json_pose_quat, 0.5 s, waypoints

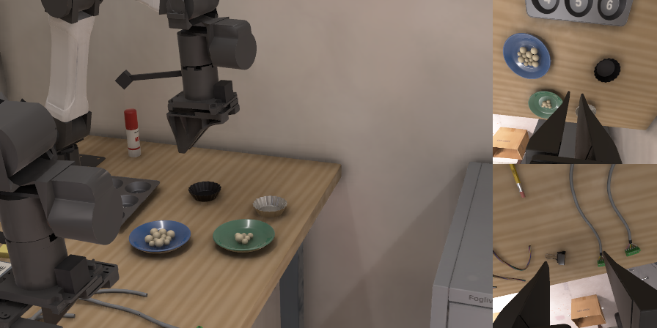R 399 -296 122, 5 2 -100, 6 100 2, 75. L 354 225 132, 5 -1 -100, 6 100 0, 15. Camera 906 -900 667, -33 85 -42, 94 35 -4
{"right": {"position": [0.399, -0.296, 0.122], "rotation": [0.025, 0.032, 0.999, 0.010], "gripper": 0.075}, "left": {"position": [0.354, 0.225, 0.132], "rotation": [0.023, 0.032, 0.999, -0.002], "gripper": 0.015}}

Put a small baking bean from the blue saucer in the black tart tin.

{"left": {"position": [0.370, 0.114, 0.048], "rotation": [0.059, 0.134, 0.989, -0.006]}}
